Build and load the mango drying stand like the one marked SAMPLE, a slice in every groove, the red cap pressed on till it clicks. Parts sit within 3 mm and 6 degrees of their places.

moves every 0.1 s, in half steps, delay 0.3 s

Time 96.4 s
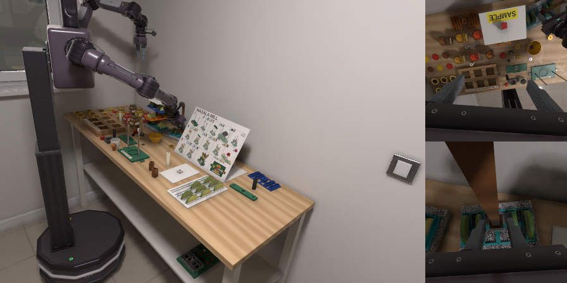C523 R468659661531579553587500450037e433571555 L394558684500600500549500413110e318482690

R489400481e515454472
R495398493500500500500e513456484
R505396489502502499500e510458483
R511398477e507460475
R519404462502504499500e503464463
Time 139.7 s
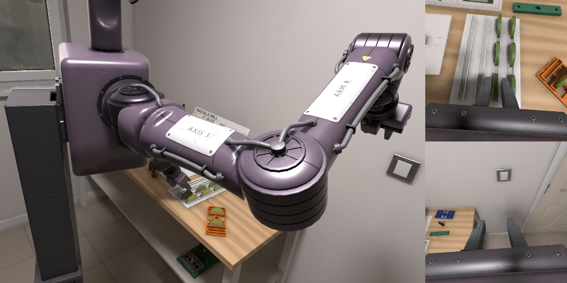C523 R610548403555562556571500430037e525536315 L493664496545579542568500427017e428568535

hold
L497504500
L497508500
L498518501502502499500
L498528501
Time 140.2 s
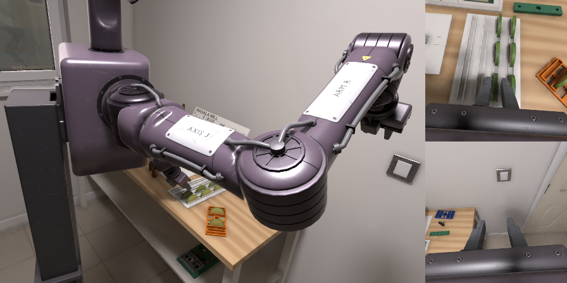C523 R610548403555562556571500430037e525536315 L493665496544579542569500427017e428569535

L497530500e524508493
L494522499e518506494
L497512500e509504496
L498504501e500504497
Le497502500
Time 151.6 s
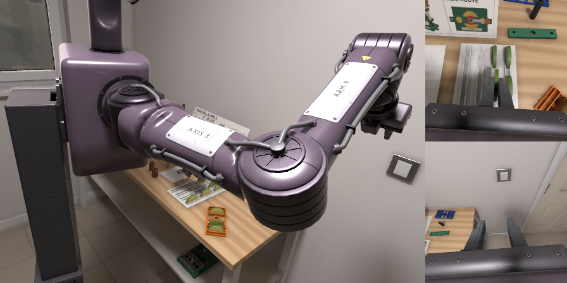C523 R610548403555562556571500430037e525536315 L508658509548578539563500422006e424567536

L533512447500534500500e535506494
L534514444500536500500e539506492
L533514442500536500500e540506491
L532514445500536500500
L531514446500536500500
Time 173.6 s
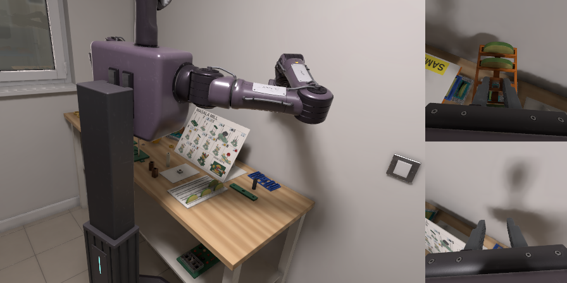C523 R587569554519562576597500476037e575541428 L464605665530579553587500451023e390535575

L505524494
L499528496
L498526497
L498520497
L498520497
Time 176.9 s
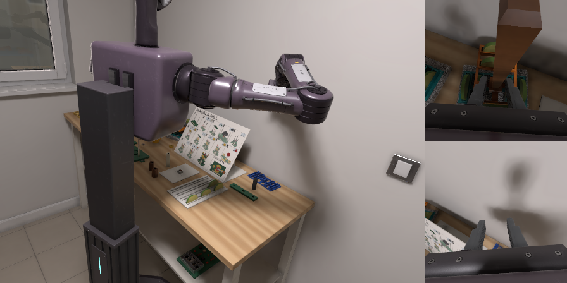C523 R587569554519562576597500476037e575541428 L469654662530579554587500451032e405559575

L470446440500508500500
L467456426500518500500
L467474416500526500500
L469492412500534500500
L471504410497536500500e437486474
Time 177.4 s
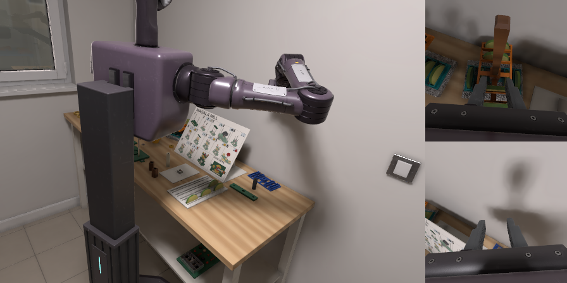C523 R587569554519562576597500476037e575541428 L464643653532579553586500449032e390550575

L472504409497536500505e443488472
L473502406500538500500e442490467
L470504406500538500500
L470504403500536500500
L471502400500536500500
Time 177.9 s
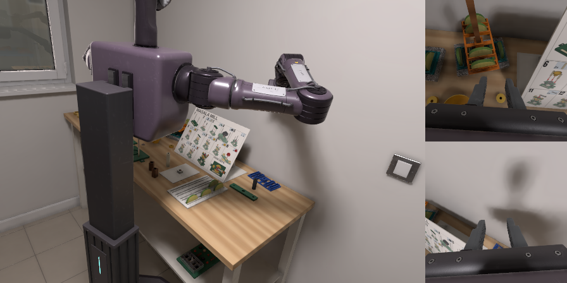C523 R587569554519562576597500476037e575541428 L456640630546579541567500426032e369545567

L473502396500536500500
L475504393499536498500
L478504393499534498500
L481502391500530500500
L486500390500528500500
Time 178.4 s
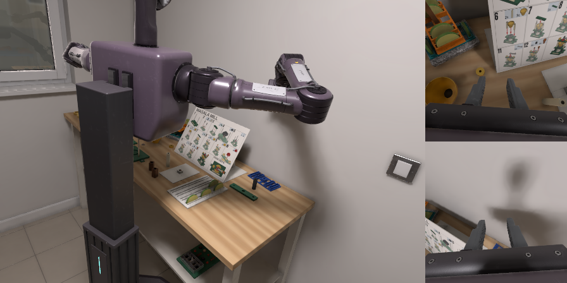C523 R587569554519562576597500476037e575541428 L448641603557579523537500407037e353544555

L488502390500526500500
L494508391500522500500
L496518395500520500500
L496538412500516500500
L496558429498512501500
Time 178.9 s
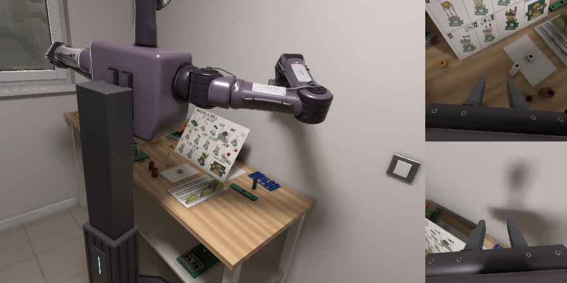C523 R587569554519562576597500476037e575541428 L443642573562579506510500400037e343544543

L498570455498508501500
L498570480500504500500e532530538
L497552492e522528524
L498532494
hold
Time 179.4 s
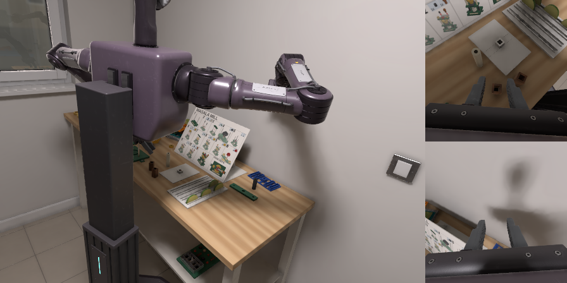C523 R587569554519562576597500476037e576541428 L442654552561579498496500400037e346546547

L499502498
hold
hold
hold
hold
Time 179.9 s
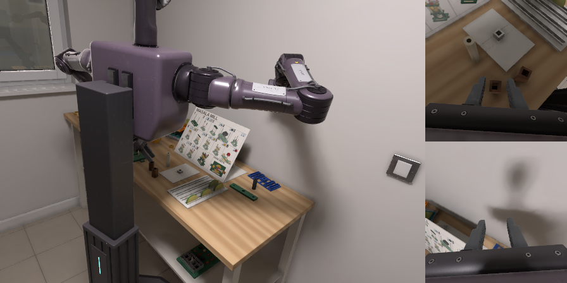C523 R587569554519562576597500476037e575541428 L442663551561579497496500400037e349551550

hold
L498500501
hold
hold
hold
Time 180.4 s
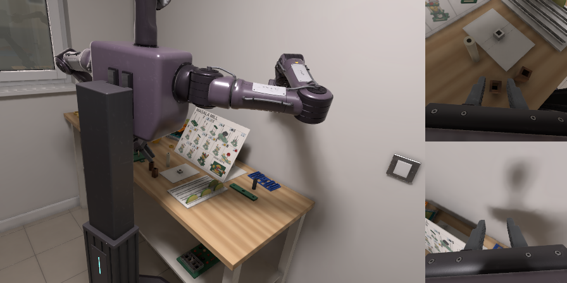C523 R587569554519562576597500476037e576541428 L442663551561579497496500400037e349551550

L499506498
L498516497
L498528497
L498534497
L498528497499500498500
L498520497
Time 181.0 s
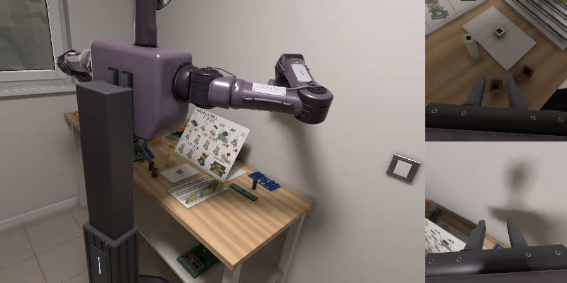C523 R587569554519562576597500476037e575541428 L442665551561579497496500400037e350552551

hold
L498502497
hold
L499500498500500500463
hold
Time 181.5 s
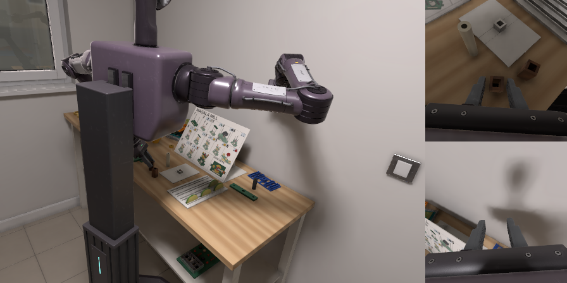C523 R587569554519562576597500476037e575541428 L442671551562578497496500400037e353555554

L499498498
hold
hold
hold
hold
hold
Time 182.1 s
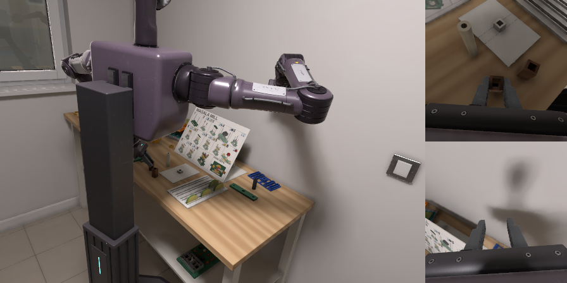C523 R587569554519562576597500476037e575541428 L442671551562578497496500400023e353555553

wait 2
L499488498
L499474498
L499450498501498502500
L500428503
L502414520500492500500
L506412540502486499500
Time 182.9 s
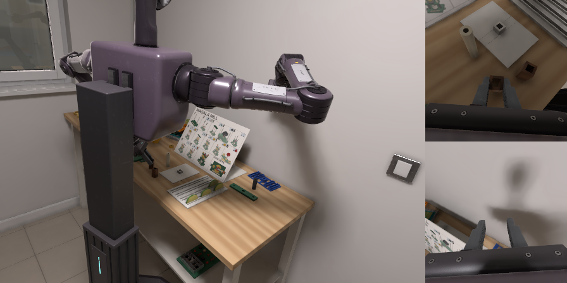C523 R587569554519562576597500476037e576541428 L442667551562579497496500400022e352554552

L511422563500478500500
L516438584500472500500
L518446595500468500500
L517450596500466500500
L517448596502466499500
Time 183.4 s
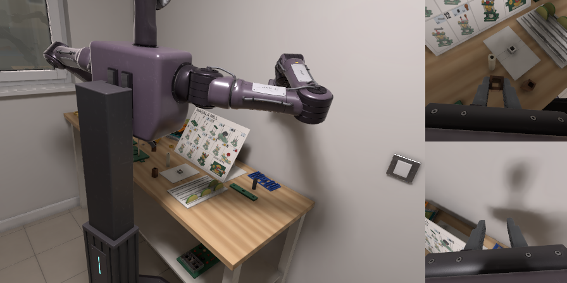C523 R587569554519562576597500476037e575541428 L444645562561579506510500400022e343544543

L516448594502468499500
L514448593500468500500
L514448596500466500500
L516450594500466500500
L516450594500468500500e537496545
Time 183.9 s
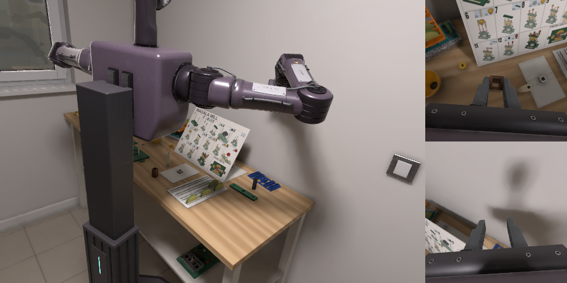C523 R587569554519562576597500476037e575541428 L449632589557579525540500408022e345544546

L514448593502468499500e543494543
L513446594503466500500e545490546
L512450592500466500500
L516450594500468500500
L520456594500472500500
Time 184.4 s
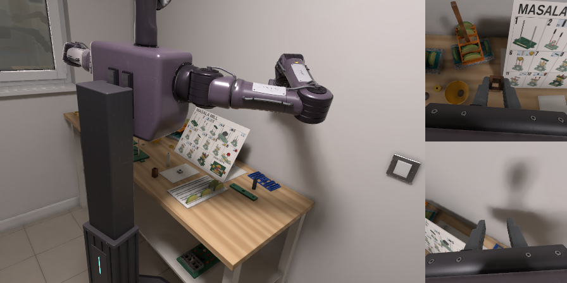C523 R587569554519562576597500476037e575541428 L453618616546578541567500425022e353544555

L523462594500476500500
L530468594503480500500
L536476592503486500500
L536484582500492500500e589492535
L533492567500496500500e581494528
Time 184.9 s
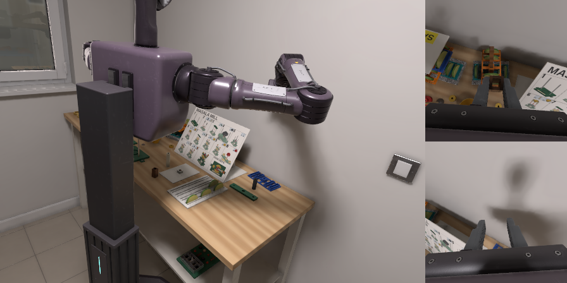C523 R587569554519562576597500476037e575541428 L459606643534579552584500446022e369542567

L522494545e559498514
L512498524
L503498510
hold
hold
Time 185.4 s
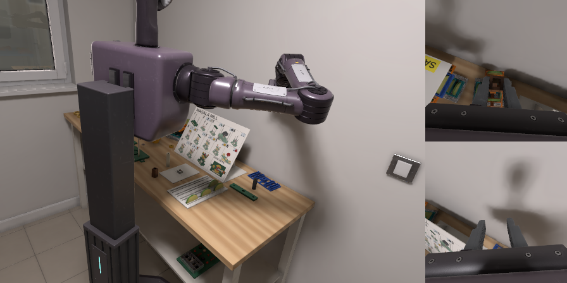C523 R587569554519562576597500476037e575541428 L469603662530579554587500451022e390540575

hold
hold
hold
hold
hold
hold
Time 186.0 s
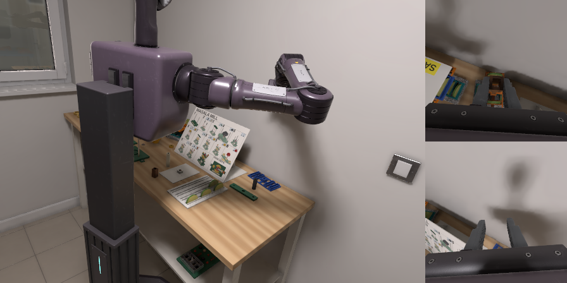C523 R587569554519562576597500476037e575541428 L468604662531578554587500451022e391540575

L498508497500498500500
L498518497
L498524497500498500500
L498526497500496500500
L498524497
L498522497
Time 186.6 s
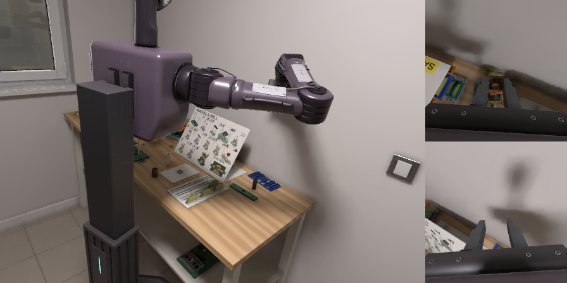C523 R587569554519562576597500476037e575541428 L469606662530579554587500451022e391541575

L498528497
L498538497
L498554497
L498570497
L498580497e524532500
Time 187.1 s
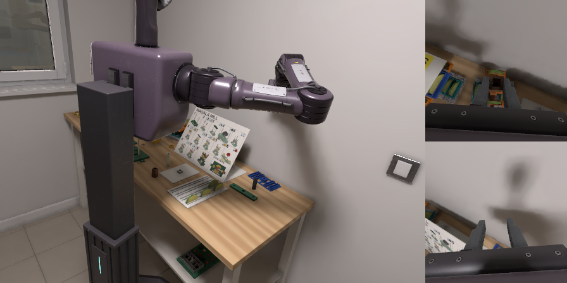C523 R587569554519562576597500476037e575541428 L469613662529579555588500453022e392544575

L499580498e533532501
L499572498
L498562497
L498546497502500499500
L498530497
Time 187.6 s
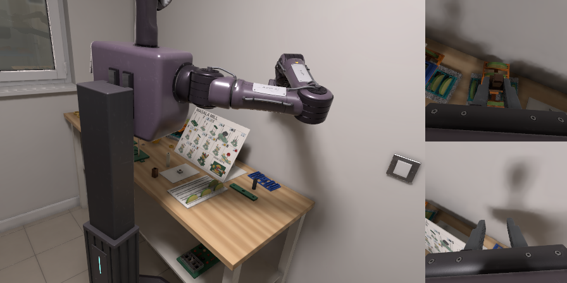C523 R587569554519562576597500476037e575541428 L469632662529579554588500453022e396552575

L498518497
L498510497500500500515
hold
hold
hold
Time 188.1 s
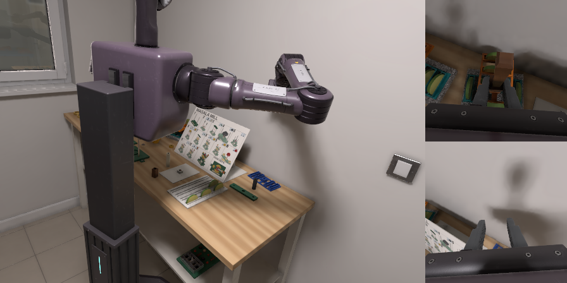C523 R587569554519562576597500476037e575541428 L469644662529578555588500453022e399558574

hold
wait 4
L496496498
hold
hold
hold
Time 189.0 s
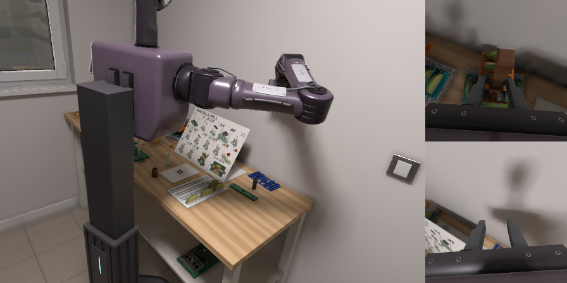C523 R587569554519562576597500476037e575541428 L469645662529578555588500453037e399559574

R498510497498502501500 L496490491
R499526496497506502495 L493480483
R499550496495510503500 L486462473
R500570493492514506500 L479446463e450468496
R501590492489518505500 L475426459502502499500e441460493
R501602492487520506500 L473414458502506499500e437458488
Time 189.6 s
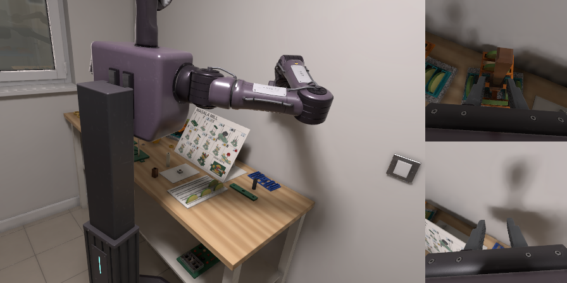C523 R587572554520563575596501474037e575541428 L468643661529578555588500453037e396557574

R500608490487522509500 L477404467503510498500
R501608492487522509500 L481400477507512495500
R503608490487522506500 L482398481507512495500
R502608489487522506500e500526542 L483396483507512495500
R502606489487522509500e498526546 L483396483505512494500
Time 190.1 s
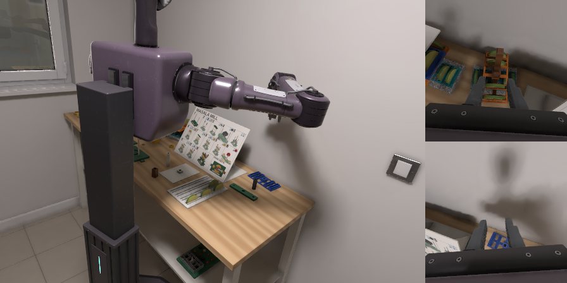C523 R588597553527572564590504457032e576546433 L462623651533577555586500449037e379547571

R503606490487522509500e496532550 L482398481505514494500
R500608490489520508500e492536550 L482398481507514495500
R500606490487520506500 L483398480507512495500
R502606489486522508500 L483396480507512495500
R502604489487522509500 L483398480507512495500
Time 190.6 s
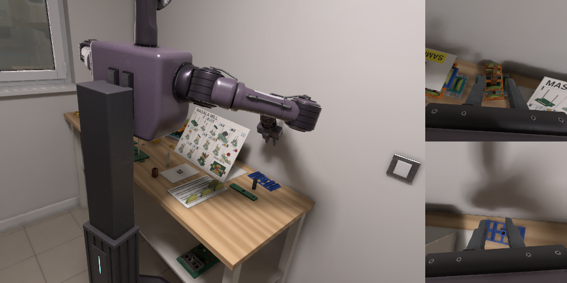C523 R589627551533582548579504439032e576554443 L457595647543571555580499439037e365540565

R500594490489518508500 L483398480507512495500
R499578491492516506500e479534547 L483400480507512495500
R500554493495512503500e484522536 L484410482505512494500
R499530496497506502500 L486424483504510495500
R499514496 L491446487503506498500
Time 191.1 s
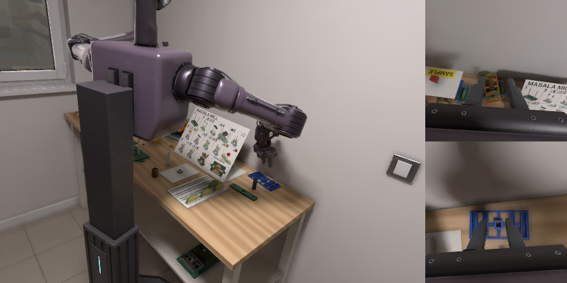C523 R589656549534589531566501424032e572565456 L452567642552566554572500431037e357536559

L496468491502504499500
L499484496
R500498497
hold
hold
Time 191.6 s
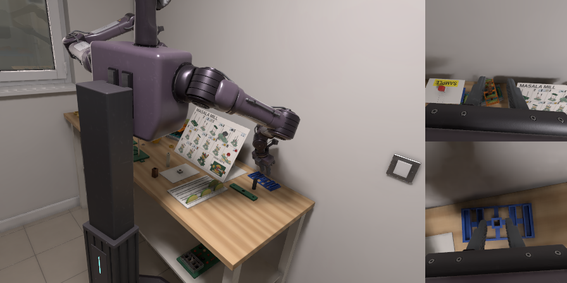C523 R589665548534591526561500421032e569569460 L449549639559562552566500425037e356534557

hold
hold
R500498497
R502498499 L502500496
hold
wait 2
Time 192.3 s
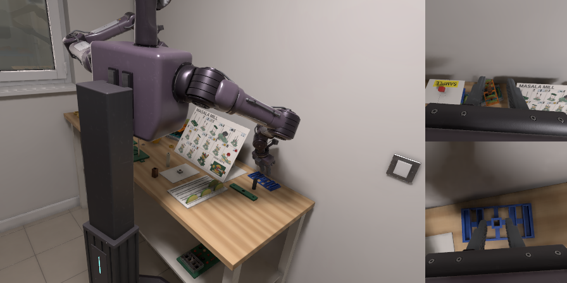C523 R589665548534591526561500421032e570569460 L449549639559562552566500425037e356534557

R500508497500502500500
R500520497
R500534497
R499544498
R499538498
R500524497499500498500
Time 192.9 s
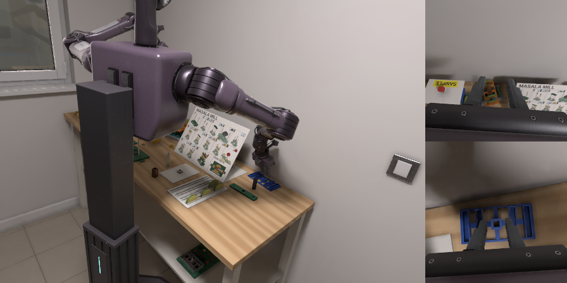C523 R589668548534591526560500420032e568571462 L449549639559562552566500425037e356534557

R499512496
hold
hold
R500498497501500502486
hold
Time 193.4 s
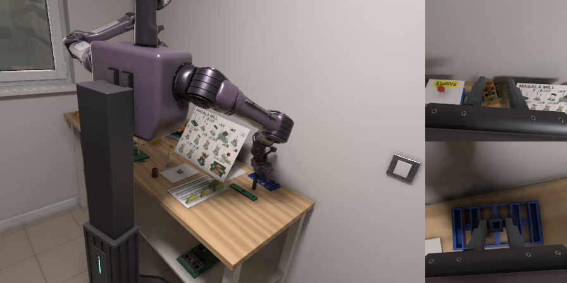C523 R589676548534591525560499420032e566574464 L449549639559562552566500425037e356534557

R500498497500500500500
hold
hold
hold
R499498498500500500493
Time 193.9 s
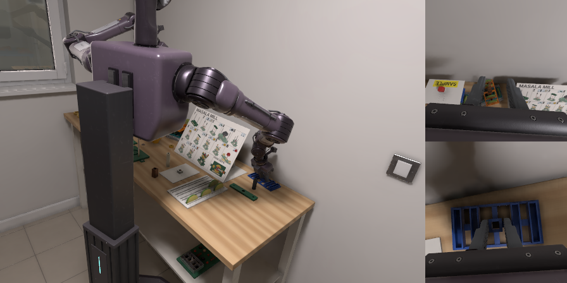C523 R589676548534591525560500420023e566574464 L449549639559562552566500425037e356534557

R499498498500500500504
hold
R500498497
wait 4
R500486497
R500470497
R500446497e514476495
R495428493e518468487 Le504492502
R489426481e520468473
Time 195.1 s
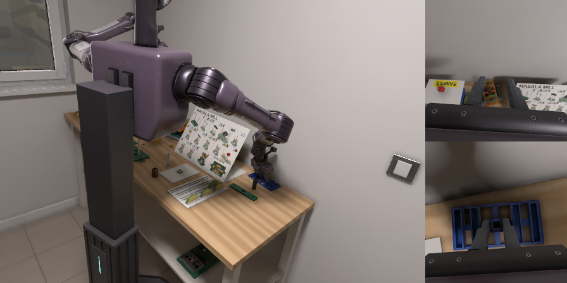C523 R589675548534591525560500420023e567573463 L449549639559562552566500425037e356534557

R481436462
R471460445
R468482437
R474496450
R484500467
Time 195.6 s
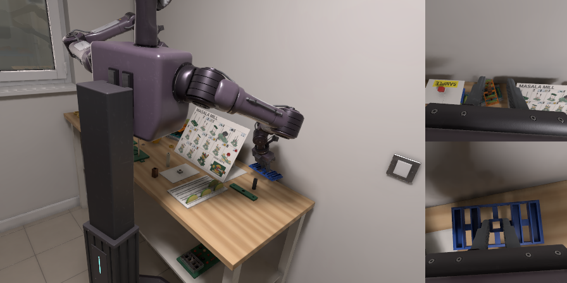C523 R587658544534591525560500420023e572566456 L449549639559562552566500425037e355533557

R492500486
R498500494
R499500498
L499498496
hold
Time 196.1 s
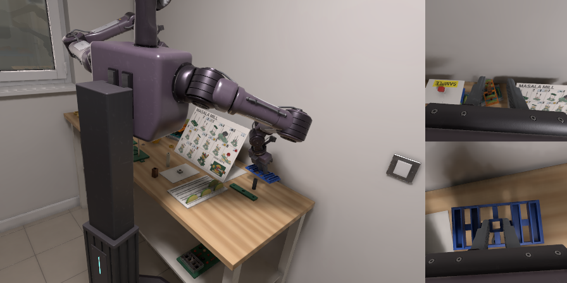C523 R581656533534591525560500420023e573564446 L449549638559562552566500425037e356533557

hold
B499502497
B494509490
B488519479
B482529467
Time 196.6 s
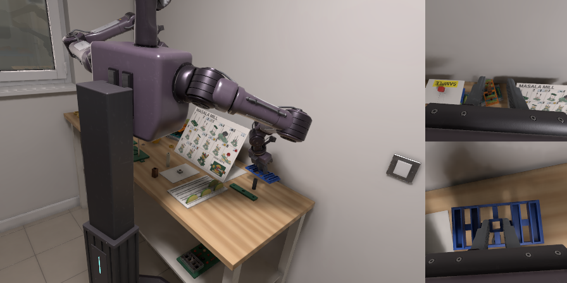C523 R581656533534591525560500420023e573564446 L449549638559562552566500425037e356533557

B477537457
B473544450
B470549444
B468553439
B467555436
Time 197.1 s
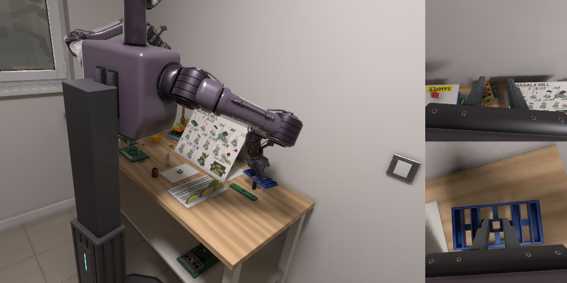C523 R573656517536591521551500414023e551564429 L454549637565562545557500418037e350533568

B467556436
B468554439
B470550443
B474544449
B478537457
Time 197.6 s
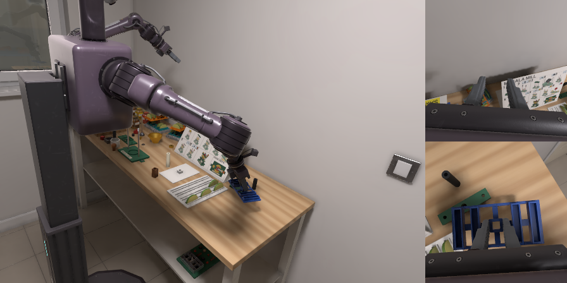C523 R551656491540591513531500405023e515564411 L460549633573562530538500408037e345533586

B482529466
B487520476
B493511487
hold
R499500496
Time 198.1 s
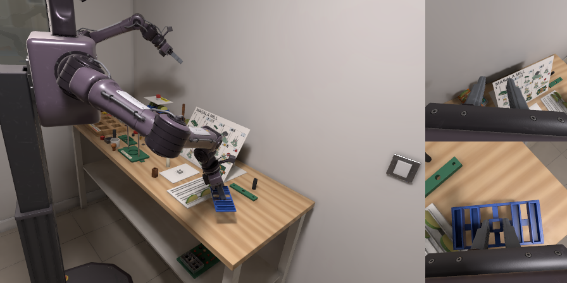C523 R528656473542591505514499401023e479564401 L465549629577562516521499402037e344533604

hold
hold
hold
hold
hold
